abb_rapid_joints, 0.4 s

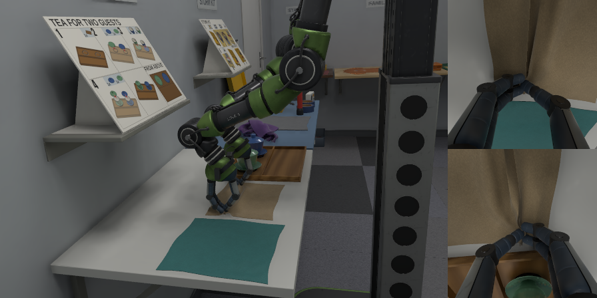R joints -31 16 48 19 -98 28, 381 -3 18, 1 0 -100, 100 -1 1, 0, tips 0 -6 145, 12 7 146, -12 6 146. L joints -4 5 62 2 -107 2, 384 198 18, 1 0 -100, -100 2 -1, 0, tips 0 6 144, 12 -5 146, -12 -4 146. Torso joints 836. Base. Camera 93 1190 511, 26 -92 -29, -97 -25 -7
T_ROB_R: MoveAbsJ [-30.6,15.7,48.0,19.4,-98.3,28.2], vmax, fine, tool0;
T_ROB_R: g_MoveTo 0.0;
T_ROB_R: Set_thumb [0.0,-5.5,145.2];
T_ROB_R: Set_index [11.5,6.7,146.1];
T_ROB_R: Set_middle [-11.5,5.7,146.2];
T_ROB_L: MoveAbsJ [-3.7,5.0,62.4,1.9,-106.9,2.5], vmax, fine, tool0;
T_ROB_L: g_MoveTo 0.0;
T_ROB_L: Set_thumb [0.0,5.6,144.1];
T_ROB_L: Set_index [11.5,-4.6,145.8];
T_ROB_L: Set_middle [-11.5,-3.9,146.0];
Set_torso [836.4];
Set_base [0.0,0.0,0.0];

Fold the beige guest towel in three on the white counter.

T_ROB_R: MoveAbsJ [-33.4,6.3,65.9,18.0,-99.8,32.8], vmax, fine, tool0;
T_ROB_R: Set_thumb [0.0,22.8,126.3];
T_ROB_R: Set_index [11.5,-14.9,134.6];
T_ROB_R: Set_middle [-11.5,-16.3,134.1];
T_ROB_L: MoveAbsJ [-3.9,-3.6,77.1,1.7,-106.3,2.8], vmax, fine, tool0;
T_ROB_L: Set_thumb [0.0,-20.1,127.4];
T_ROB_L: Set_index [11.5,15.9,134.1];
T_ROB_L: Set_middle [-11.5,17.4,133.8];
Set_base [0.1,0.0,0.0];
